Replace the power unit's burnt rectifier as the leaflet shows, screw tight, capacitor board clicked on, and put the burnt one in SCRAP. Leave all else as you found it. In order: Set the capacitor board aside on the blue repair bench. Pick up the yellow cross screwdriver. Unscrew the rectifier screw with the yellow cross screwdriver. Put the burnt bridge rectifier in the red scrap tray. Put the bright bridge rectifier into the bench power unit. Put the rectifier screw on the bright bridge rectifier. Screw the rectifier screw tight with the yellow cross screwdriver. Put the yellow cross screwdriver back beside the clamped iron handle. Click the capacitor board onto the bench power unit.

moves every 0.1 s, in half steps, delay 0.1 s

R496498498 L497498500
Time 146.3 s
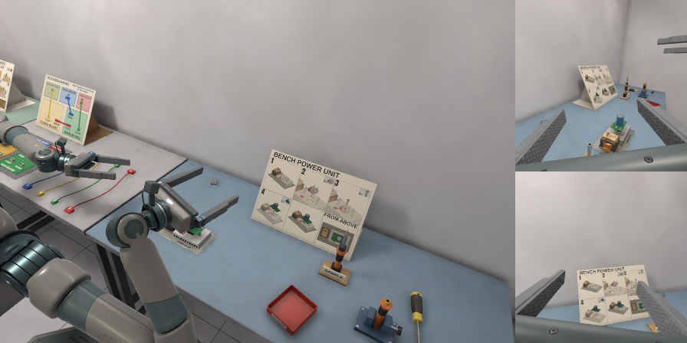C535 R482633422564508576574517435128e468698334 L387675491600507498500477403128e247664535

R496494498 L497494500
R496484498e500486500 L497484500e500488500
R497468500e500472500 L496470498e500474500
R497452500e500454500 L496452498e500456500
R496436498e502438499 L496438498e500442500
R496426498e503428497 L499428498e500430500
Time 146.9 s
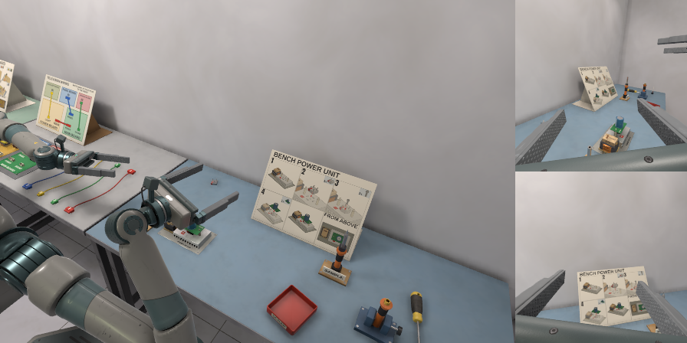C535 R482628422564508576574517435128e468692334 L387670491600507498500477403128e247658535

R496426498e503426497 L499426498e502430499
R496434498e502436499 L499434498e500436500
R497440500e500442500 L497440500e500442500
R497440500e500444500 L497442500e500444500
R497440500e500444500 L496442498e500444500
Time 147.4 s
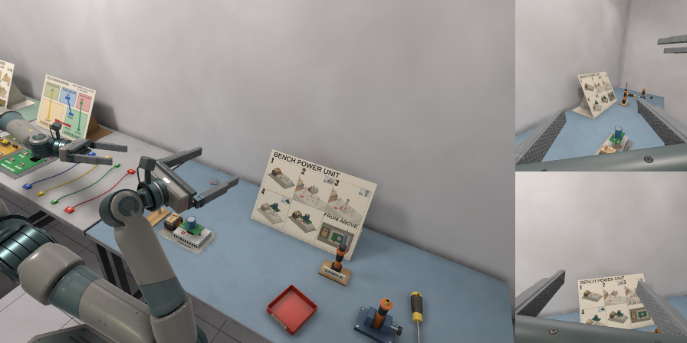C535 R482617422564508576574517435128e468681334 L387659491600507498500477403128e247648535

R496442498e500446500 L496442498e500446500
R496442498e500446500 L496444498e500446500
R496440498e500444500 L497440500e500444500
R496438498e500442500 L497440500e500442500
R496440498e500444500 L497440500e500444500
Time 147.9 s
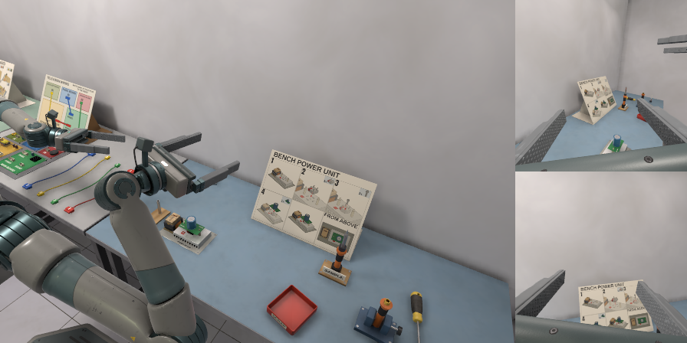C535 R482605422564508576574517435128e468668334 L387646491600507498500477403128e247634535

R496448498e498452501 L496448498e501452502
R496460498e496466501 L496462498e501464502
hold
hold
hold
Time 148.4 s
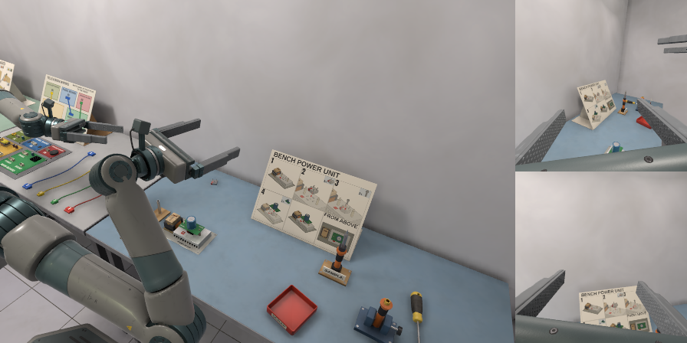C535 R482597421564508576574517435128e468662334 L387639491600507498500477403128e247628535

hold
hold
B500499500
B498495500
L499496498 B495487501
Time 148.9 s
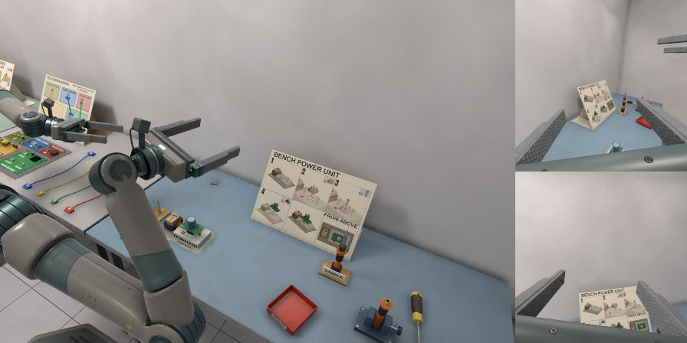C535 R482596422564508576574517435128e468662334 L387639491600507498500477403128e247627535

B491477502
B487469502
B484461502
B482454502
B480448503
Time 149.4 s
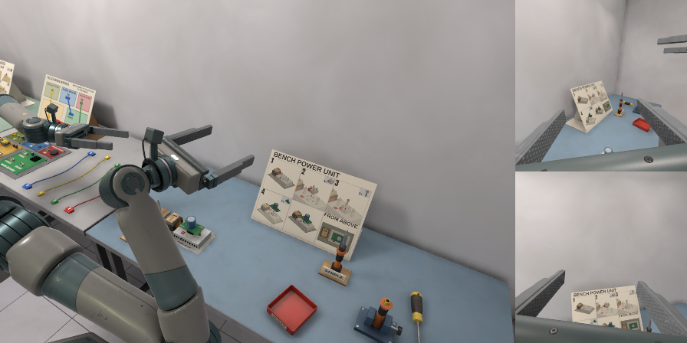C535 R494596408564508576575517436128e481662321 L399638477600507498500477403128e259627520

B478444504
B476439504
L497498497 B475436504
B474434504
B473433504
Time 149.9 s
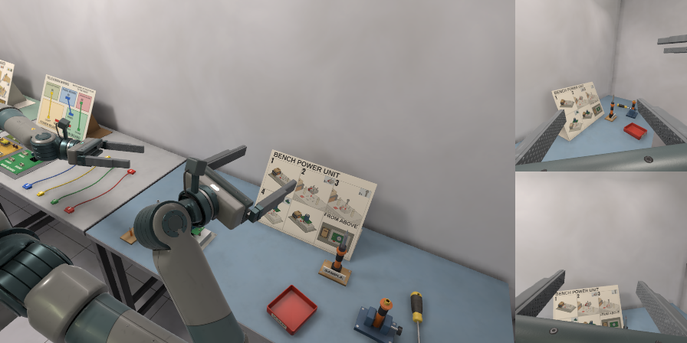C535 R517596385563508577576517437128e505662298 L420638452600507500502477403128e280627494

B473434504
B475436504
B476439503
B477442503
B479447503
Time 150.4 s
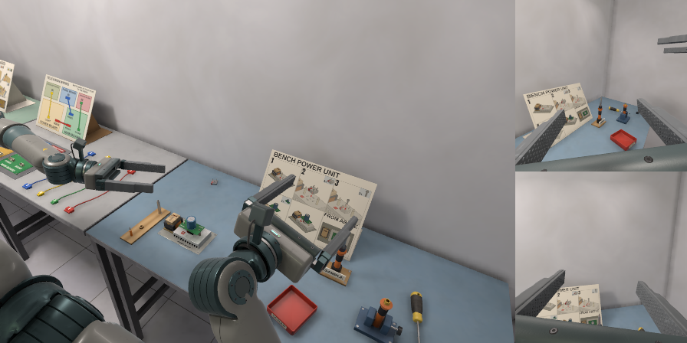C535 R541597361562508578577517438128e530661273 L444638426600507501503477403128e302627466

B482453503
B484460502
B487468502
B491476502
B494485501
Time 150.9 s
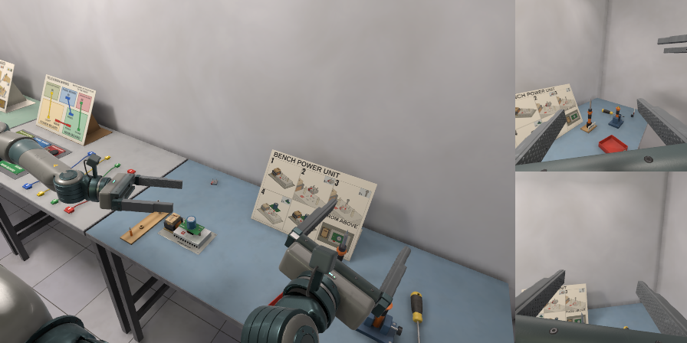C535 R556597346561508579577517439128e545661259 L457638411600507502504477403128e315627450

B497493500
hold
hold
hold
hold
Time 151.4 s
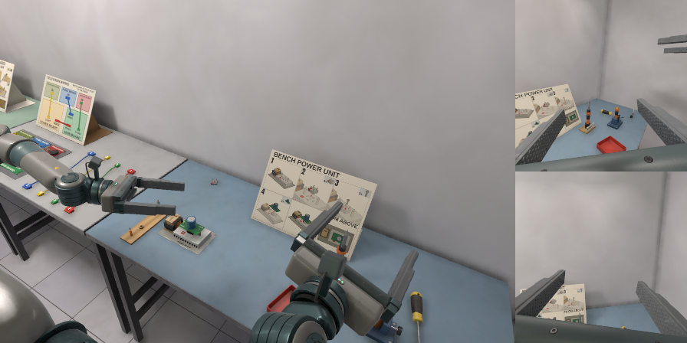C535 R556596346561508579577517439128e546661258 L458638411600507502504477403128e316627449

hold
hold
hold
hold
Le500490500
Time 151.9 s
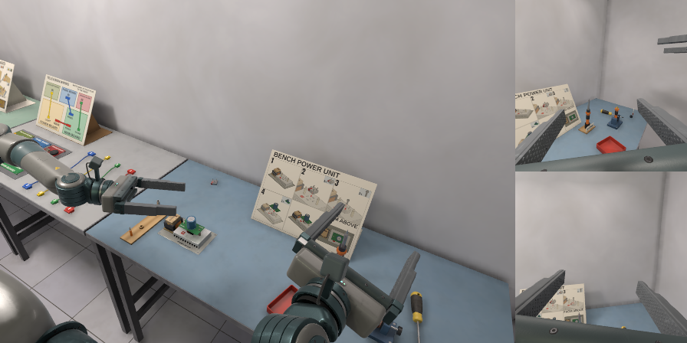C535 R557596345561508579577517439128e546661258 L458638410600507502504477403128e316627449

Le503462497
Le506436495
R497498497 Le509422492
Le514414488
Le517410486
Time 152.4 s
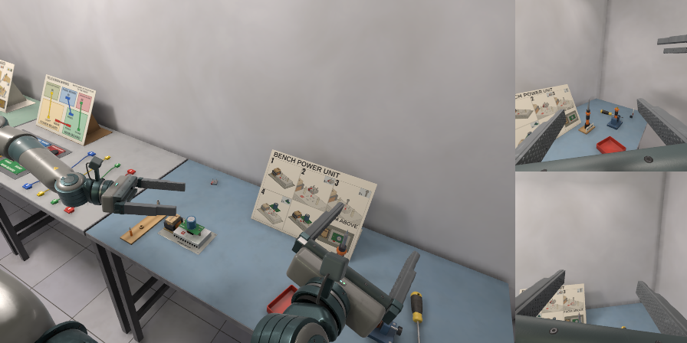C535 R557596345561508579577517439128e546662258 L458638410600507502504477403128e318617448

Le520408483
Le523406480
Le526404478
Le535406473
L497498497e539402469
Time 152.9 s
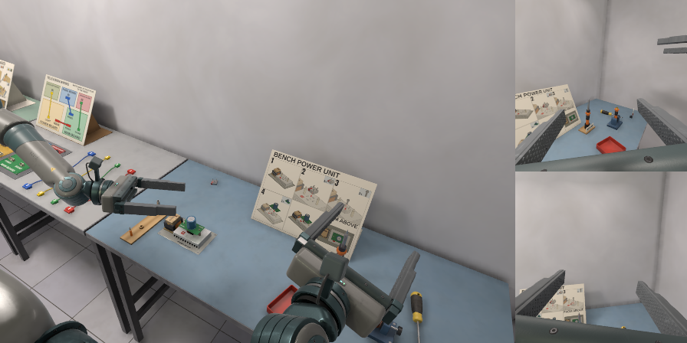C535 R557596345561508579577517439128e546662258 L458638410600507502504477403128e321603445

Le544400465
Le550400460
Le541422468
hold
hold
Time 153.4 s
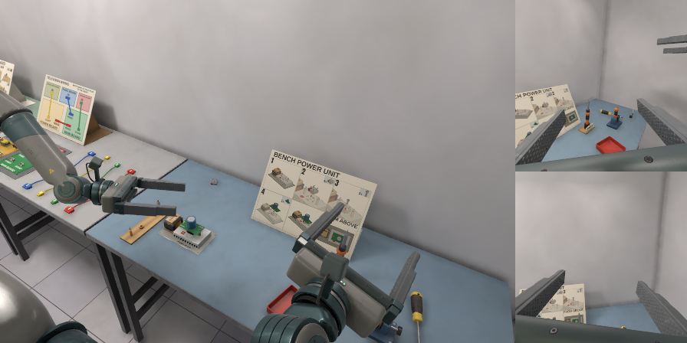C535 R557596345561508579577517439128e546661258 L458638410600507502504477403128e329583438

hold
hold
hold
hold
R504506502498500501460 L495504504501500502460
R514518507496498501460 L493510511503502503460e484520509
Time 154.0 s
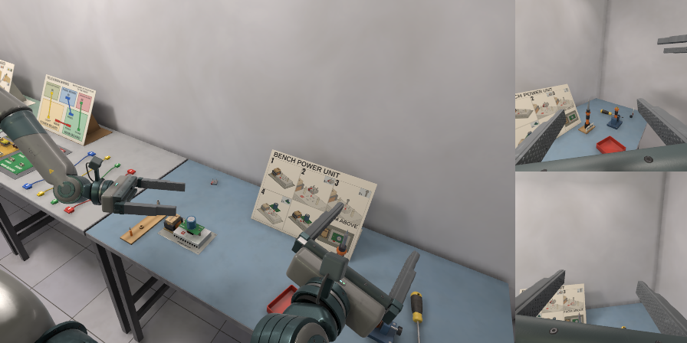C535 R557596345561508579577517439127e546662258 L458638410600507502504477403128e330582438

R531540518490498503460 L490524525504502507460e466538516
R549560526484496503474 L487538537505504509464e454558523
R567582535480496504500 L485552550508506512500e443574525
R579598540475494505500 L484562558510508515500e438582526
R587608544474492507500 L481568564510508518500e443576520
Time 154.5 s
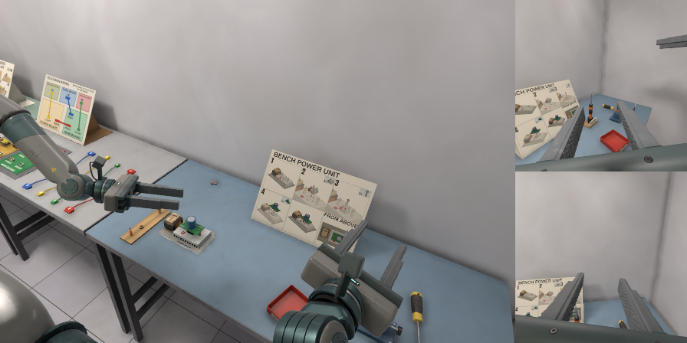C535 R565606350559516579578514439062e544669258 L457645416599513500503480402059e322592441

R590612544474492507500 L479568565510508518500
R590614544472492508500 L479570565510508518500
R590614544472492508500 L479570565510508518500
R592614545474490509500 L478570566510510518500
R592614545475490508500 L478570566510510518500
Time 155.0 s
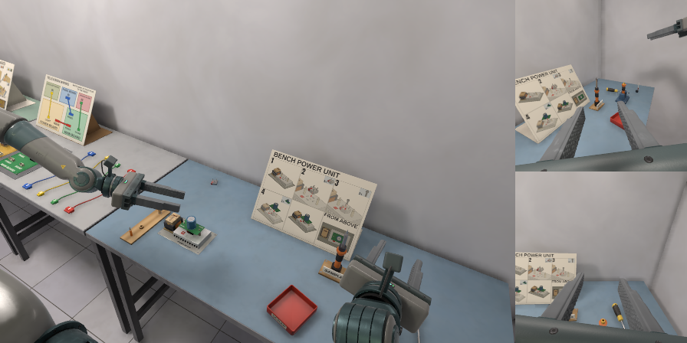C535 R583628359553534578581507442062e541674257 L454658429597524496499487401059e313604444

R592612545475490508500 L479570568508510519500
R590612544474490507500 L479570568508510519500
R592612543474488507500e521448503 L478570566510510518500
R590610544475488508500e525432502 L476572568510510518500
R588608541475488508500e530420511 L477570565509512516500
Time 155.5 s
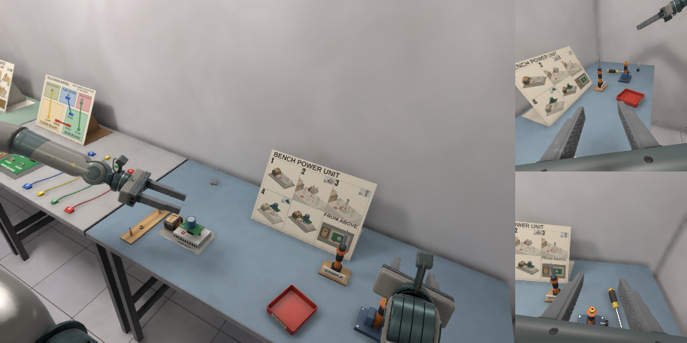C535 R602651368545550574585502448062e544668257 L451672442593536491493493401059e308621446

R584602539477488510500 L478566564509512516500
R575590533480490507500 L480558554507510515500
R566574525484492506500 L484548546505508512500
R558562516485492505500 L486540539505508509500
R554556514487492503500e519514571 L486538536505508509500
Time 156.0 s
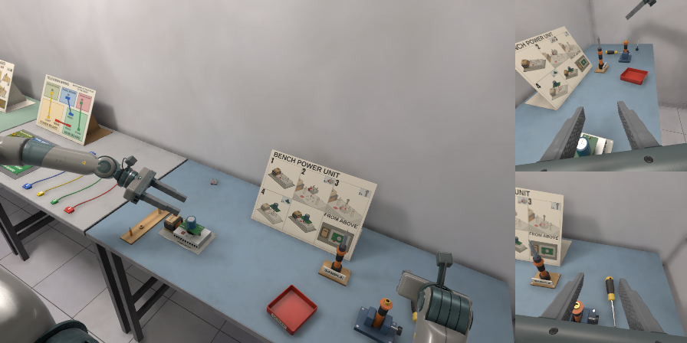C535 R617670376535563569589500455062e549654262 L448684453588546486486497401059e307634447

R557562520485492505500e515554603 L486542539506508510500
R560572530484490506500e511570630 L485548544505510512500
R564580538482488507500 L485552550506510513500
R564582540481488508500 L483552551506510513500
R556570534482488507500 L482546544505510512500
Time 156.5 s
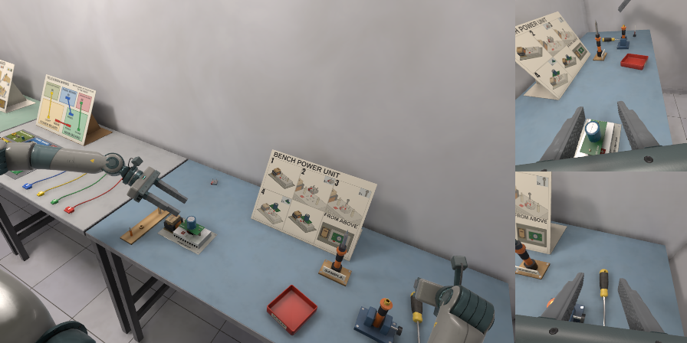C535 R630685380528571565592500461062e552663284 L446693462583553482480499402059e310640447

R541552526487492506500 L486534533505508509500
R526530515 L489522520
R511514507496498501500 L493510511
hold
R499498498499500498500 L497500500
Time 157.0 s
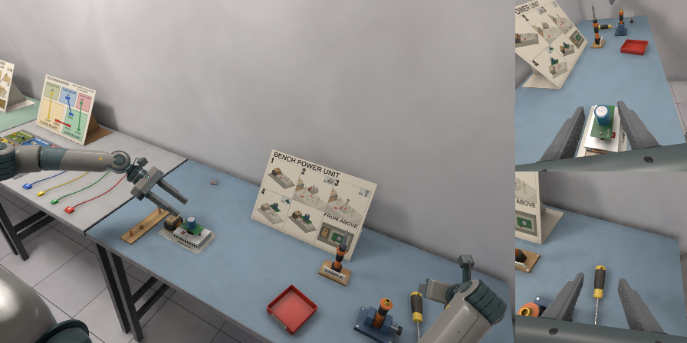C535 R637694385522576561594501465062e553661297 L444699467580557480476500403059e313642448

hold
hold
hold
hold
R495494497 L496496498
hold
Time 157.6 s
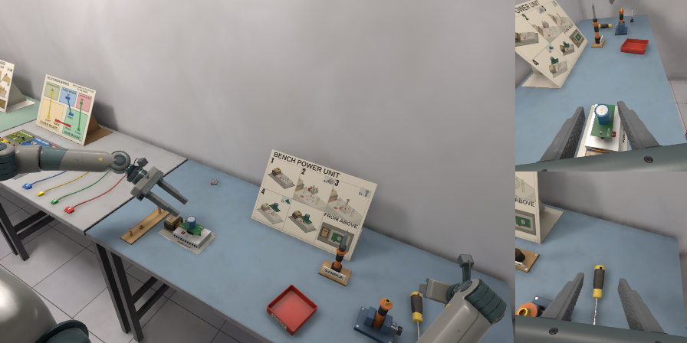C535 R637694385522576561594500465062e553661298 L444699468580557480476500403059e313642448

R495494497
hold
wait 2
R497502500 L500500497
R498510501 L502502496
R498526504 L507506496
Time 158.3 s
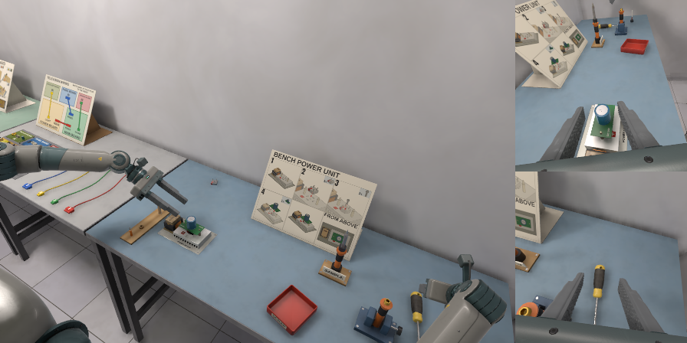C535 R637694385522576561594500465062e553662297 L444699468580557481476500403059e313642448

R499542508500498500500 L513510494
R500556513 L519514494
R503568516500498500500 L523518493
R504572517500498500500 L523520493
R503576516500498500500 L525520492500500500500
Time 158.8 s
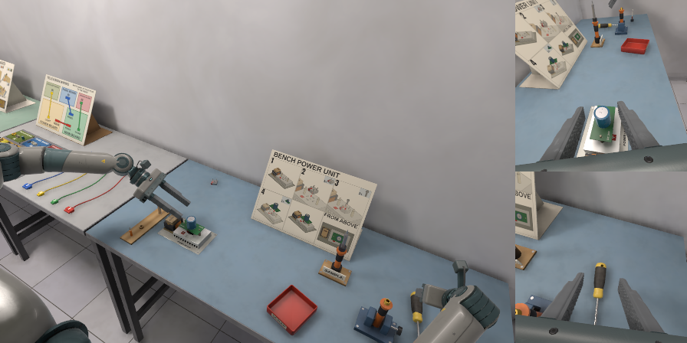C535 R638704387521576561594500466062e552665301 L447702467580557480476500403059e316644449

R503576516 L525518492
R503574513499498498500 L525520492
R503572513 L520524493
R502566511499498498500 L516530494
R499558508 L510536497
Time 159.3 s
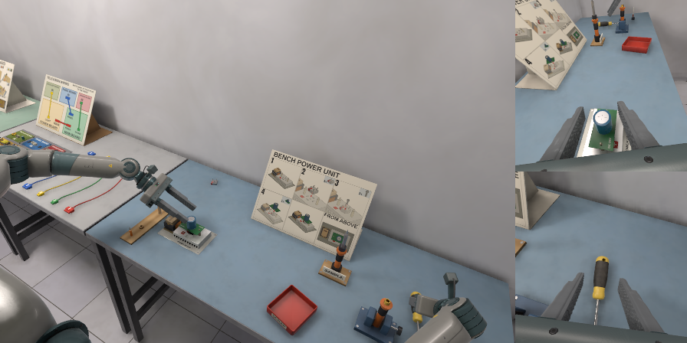C535 R639719390520577561595500468062e550668309 L452706465579557480476500403059e321647449

R498552504 L504542499
R496544501 L502542499
R496536498 L499540496
R496524498 L497530497
R496516498 L497520497
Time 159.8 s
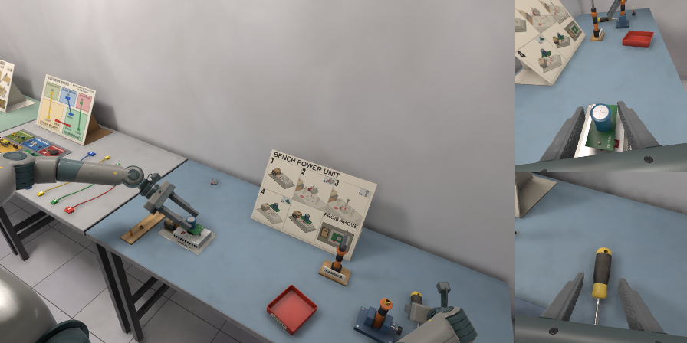C535 R640729391520577561595500468062e549669314 L454714465579557480476500403059e323652449

L497510500
hold
hold
hold
R495496497502500499460 L499498498500500500460
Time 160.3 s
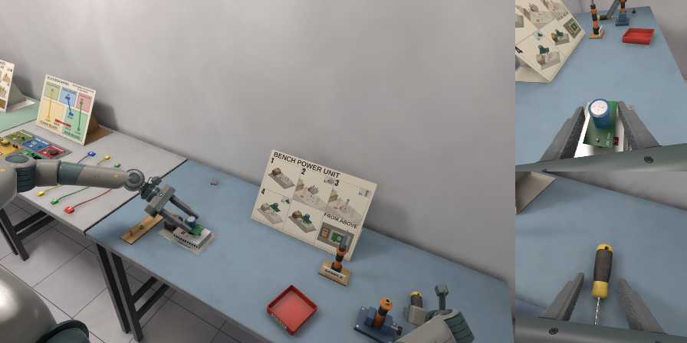C535 R640731391520577561595500468062e548669315 L453717465580557480476500403059e323653449

R495496497502500499460 L499500498500500500460
R495498497500500500460 L499500498500500500460
R496496498500500500490 L497500497500500500490
R496496498500500500490 L497500497500500500490
R496496498500500500490 L497500497500500500490
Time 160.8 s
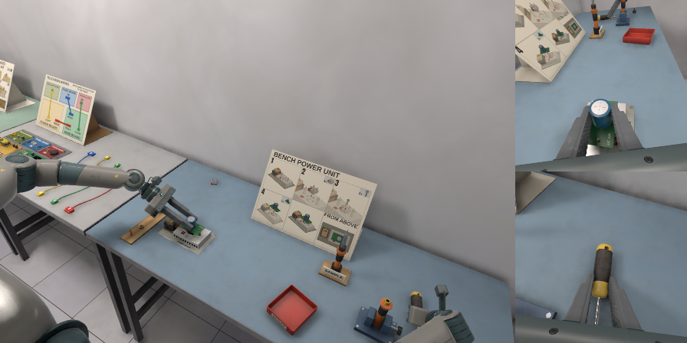C535 R640731391520577561595500468026e548669315 L454717465580557480476500403034e323653449

hold
hold
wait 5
R493496498
hold
hold
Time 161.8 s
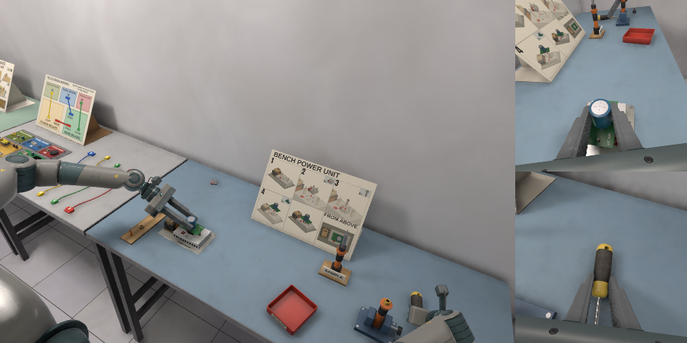C535 R640731391520577561595500468026e548669315 L454717465580557480476500403034e323653449

hold
hold
R493490498 L497498497
R493480498 L497494497
R493462498 L497484497
R495442497 L497472497
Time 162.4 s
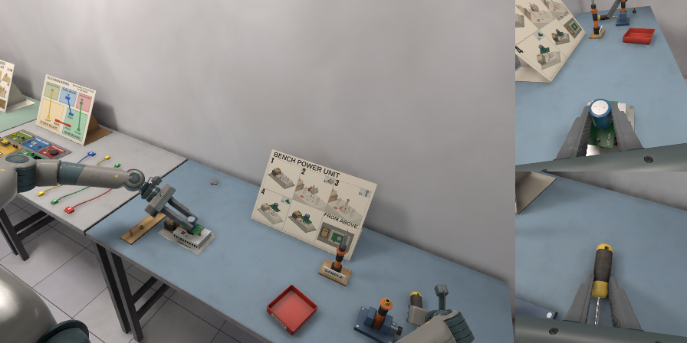C535 R639730391520577561595500468026e549669313 L454717465580557480476500403034e323653449

R495424497 L497452497
R493410495e508480488 L495432497
R496404495 L497422497
R494402500 L497412500
R494402500 L498406501
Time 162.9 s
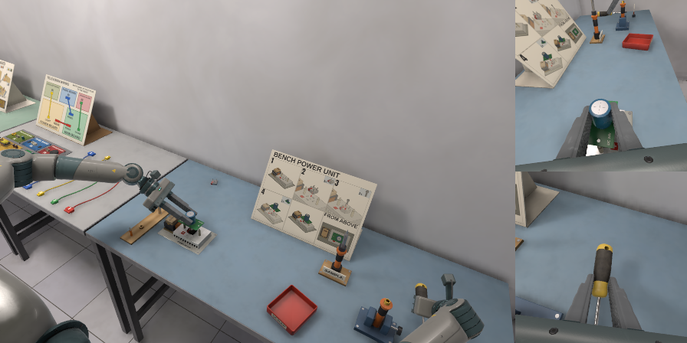C535 R639715391520577561595500468026e550666309 L454707465579558481476500403034e322646449

R490402501 L497404503
R473410499504494502500 L491412508500498500500e494450502
R450422503505490503500 L486426517500496500500e493454501
R419436507508482506500 L478448532499492498500
R387450510508476509500 L472468545499490498500
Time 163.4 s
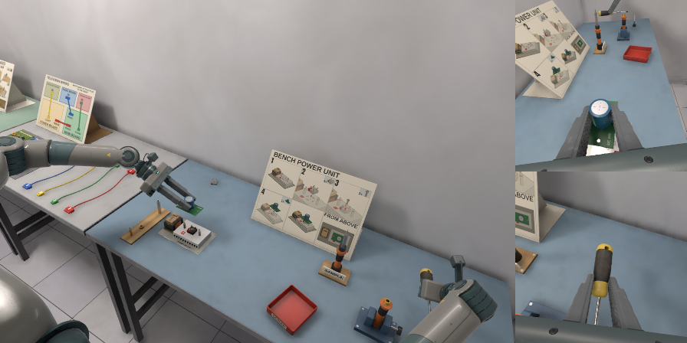C535 R635699391518576563596501471026e552663303 L453691467580558482477500403034e319636450

R363460512510470512500 L467486557500486500500
R347468512512466514500 L462496564500484500500
R339470512512464514500e488530447 L461500568500484500500
R336474512512462514500e486532456 L461502568500484500500
R335472510509462513500 L461502568502484499500
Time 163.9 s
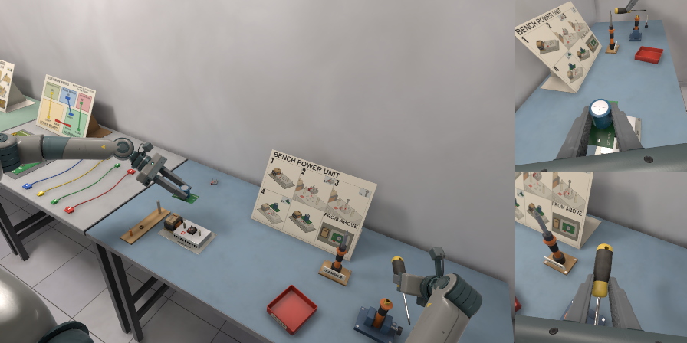C535 R610692394501572569599509490026e550669289 L447688478581557488486499401034e315636449

R336474509509464513500 L459504569502482499500
R335472510509464513500 L459502569502482499500
R335472510508464512500 L459502569500482500500
R336472509508464512500 L459502569500484500500
R339474509508466512500e489530499 L461502568500484500500
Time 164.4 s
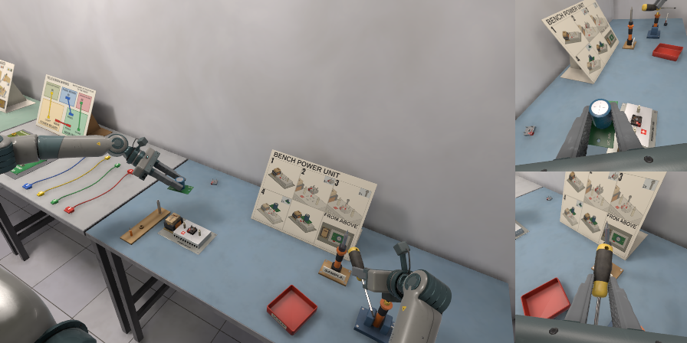C535 R582687396481568571598516511026e549672283 L440689491582557497496500400034e313636448

R339474509508466512500 L459502569500482500500
R338474510509466511500 L459502569500482500500
R338472507508466509500 L459502569501482502500
R338470507508466509500 L459502569501484502500
R339470506508468509500 L459502569502484499500
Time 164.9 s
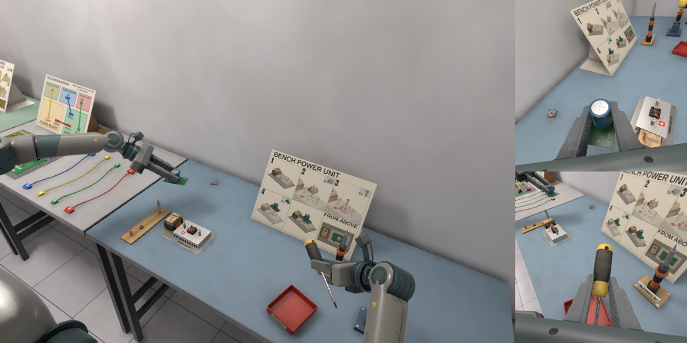C535 R548682399460563567591521535026e547677283 L432690506581558507508500400034e311638448

R338472507508468509500e487534537 L461502568502484499500
R341472508508468509500e485538544 L459504569502482499500
R341472508508468509500 L459504566500482500500
R342472506508470509500 L463514561500484500500
R342472506509470508500 L468526551500486500500
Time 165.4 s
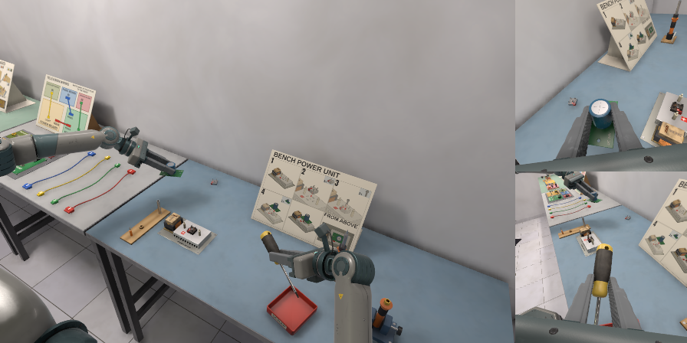C535 R518677401444557560581523554026e544683289 L425691519580557516519500402034e312639448

R342470506509470508500 L476550539
R342470506509470508500 L482572526501492502500
R342472506509470508500 L489594515
R344472505509472508500e471536586 L494610505e528566499
R344472505511472507500e466536592 L497614500e531572497
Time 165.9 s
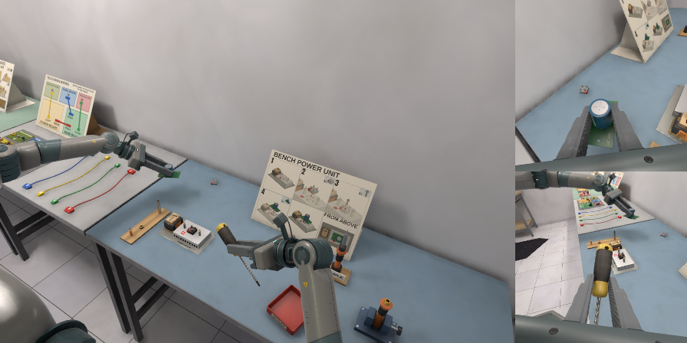C535 R491673402432552551569523569026e542688299 L421701526579558520525500403034e314645448

R345472504511472507500e461536596 L497612497e534574494
R345470504511472507500e458532602 L497600497e533570493
R348470504509474508500e454530603 L497584497e532560494
R358474503509476508500 L497562497e526544496
R374476503508478506500 L500540497
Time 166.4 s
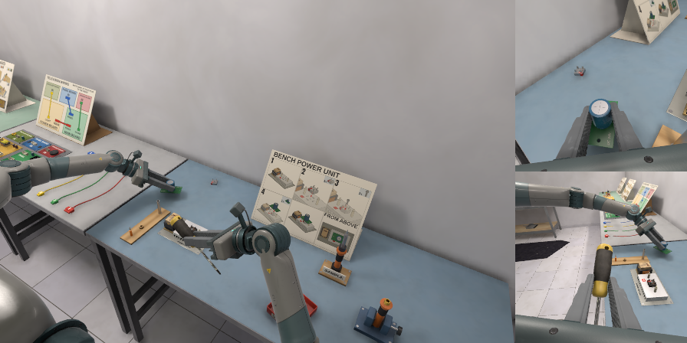C535 R461668404421546541554521581026e535694317 L421722526579558520525500403034e318658447

R401480501508484503500 L500520497
R431484499505488503500 L500510497
R461490497
L500500497500500500520
R493498498
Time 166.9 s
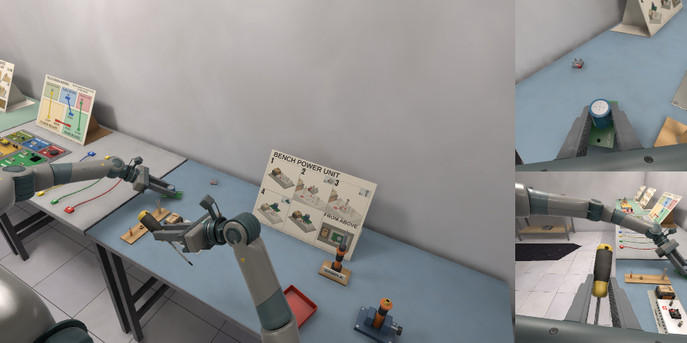C535 R442665405416542534544519588026e528697330 L421728526579558521525500403034e320662446

L500500497
hold
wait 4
R503498497
R505500496 L502496496
hold
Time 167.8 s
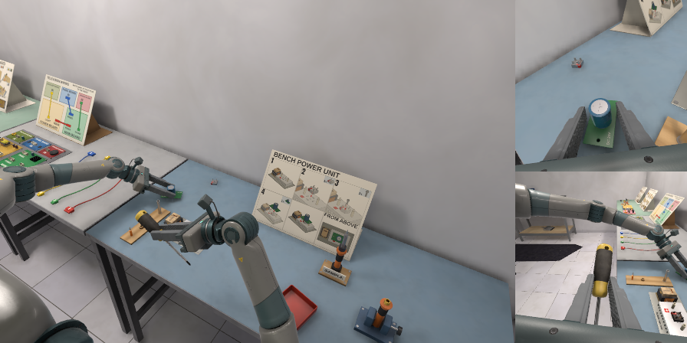C535 R441665405415542533544519588026e528697331 L421728526579558521525500403054e320662446

R503500497
hold
hold
hold
L499488496
L499476496
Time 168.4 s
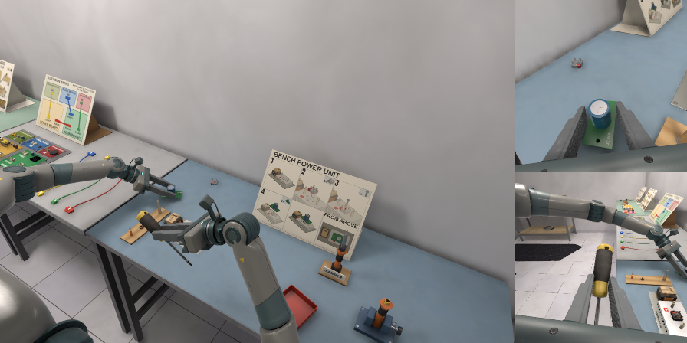C535 R442665405415542533544519588026e528697330 L421728526579558521525500403054e320662446

L500452497
L499430496502502499503
L500410484504506499500
L500400469508514501500
L500402442514524501500
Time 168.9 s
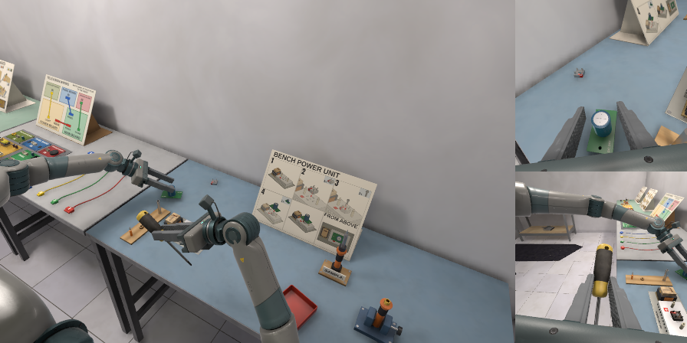C535 R442665405415542533544519588026e528697330 L421716525580557520523502403057e315654447

L501406415523536502500
L501412391530546501500
L503416374534554500500e438468482
L503420366537556500500
L502422361537558497500
